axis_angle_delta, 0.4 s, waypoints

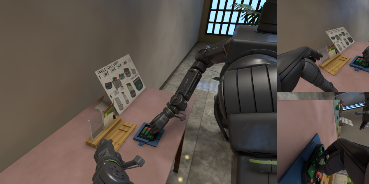R 390 -123 31, 60 4 -80, -4 100 2, 9, tips 12 25 105, 13 55 106, 5 37 53, -8 36 47, -18 35 43. L 379 196 182, 9 -61 -78, -87 35 -36, 81, tips 13 10 103, 18 -89 104, 3 -89 105, -11 -90 102, -24 -88 86. Base. Camera 121 520 630, 43 -77 -47, -88 -48 0

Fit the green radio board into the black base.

right position: 0.1 0.1 -0.2; rotation: 0.63 -0.10 -0.77 0.2; gripper: 0.0; thumb: 0.2 1.0 -0.2; index: 0.1 -0.9 -0.2; middle: 0.0 0.0 0.0; ring: 0.0 0.0 -0.1; little: 0.0 0.0 0.0
left position: 0.0 0.0 0.0
base: 0.0 0.0 0.0
